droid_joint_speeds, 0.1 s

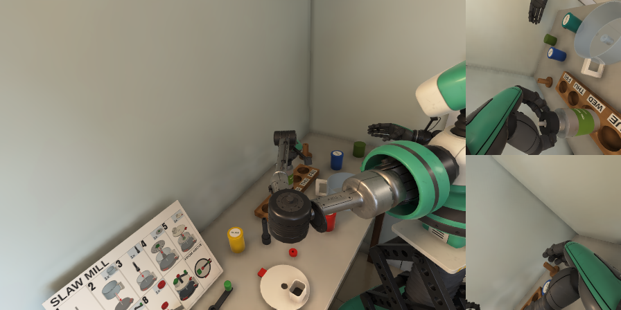R joints -8 5 19 123 86 -58 24, 442 -168 1050, 20 98 0, 98 -20 5, 90, tips 15 -6 124, 21 99 125, 4 99 125, -12 100 122, -28 100 105. L joints 54 93 -45 126 96 -46 -45, 450 287 1073, 46 18 -87, -37 93 0, 35, tips 16 -21 124, 24 -70 125, 6 -70 125, -10 -43 55, -22 -42 51. Torso joints 298. Base. Camera -343 732 1692, 81 -23 -53, -35 -92 -14

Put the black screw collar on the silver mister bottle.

[0.00, 0.00, 0.00, 0.00, 0.00, 0.00, 0.00, 0.06, 0.000, 0.000, 0.000, 0.000, 0.000, 0.000, 0.000, 0.000, 0.000, 0.000, 0.000, 0.000, 0.000, 0.000, 0.000, 0.13, -0.74, 0.14, 0.24, -0.99, -0.66, 1.16, 0.79, 0.000, 0.000, 0.000, 0.000, 0.000, 0.000, 0.000, 0.000, 0.000, 0.000, 0.000, 0.000, 0.000, 0.000, 0.000, 0.000, 0.000, 0.000, 0.00]
